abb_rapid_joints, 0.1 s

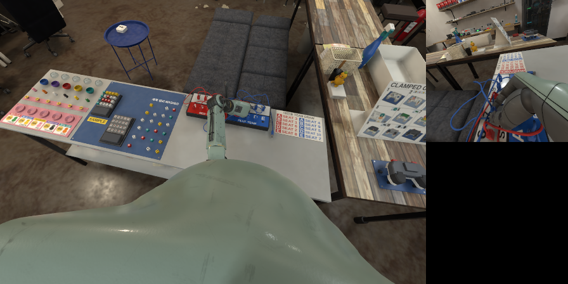R joints -13 24 69 -46 -71 134, 774 -2 64, 71 2 -70, -11 -98 -13, 2, tips 17 40 149, 22 67 151, 8 54 75, -13 52 67. Torso joints 616. Base. Camera 92 15 847, 46 11 -88, 23 -97 0
MoveAbsJ [-12.6,24.3,69.0,-45.7,-70.9,134.2], vmax, fine, tool0;
g_MoveTo 1.7;
Set_thumb [17.2,39.6,148.9];
Set_index [22.0,66.5,150.9];
Set_middle [8.5,54.2,75.5];
Set_ring [-13.3,51.8,66.7];
Set_torso [616.4];
Set_base [0.0,0.0,0.0];

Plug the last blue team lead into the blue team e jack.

MoveAbsJ [-12.3,22.5,70.0,-45.9,-68.1,137.6], vmax, fine, tool0;
g_MoveTo 0.5;
Set_thumb [21.8,61.5,141.4];
Set_index [25.3,44.0,141.8];
Set_middle [8.4,53.8,75.3];
Set_ring [-13.4,52.1,67.6];
